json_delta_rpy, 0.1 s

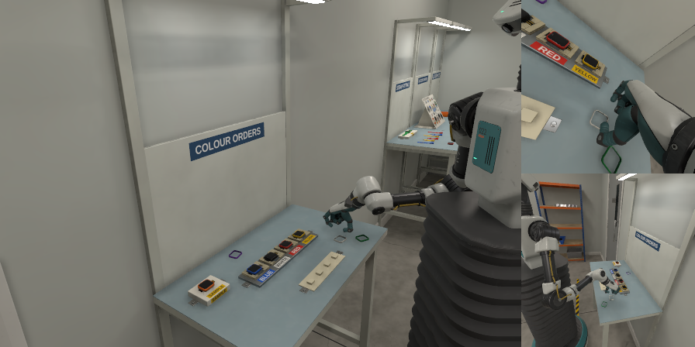R 325 -401 44, 0 0 -100, 75 -66 0, 29, tips 16 17 107, 16 78 108, 7 44 74, -10 40 66, -21 39 59. Base. Camera 560 794 694, 4 -94 -33, -100 -3 -4

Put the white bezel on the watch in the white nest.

{"arm": {"position": {"x": -1.6, "y": -0.4, "z": -4.0}}}
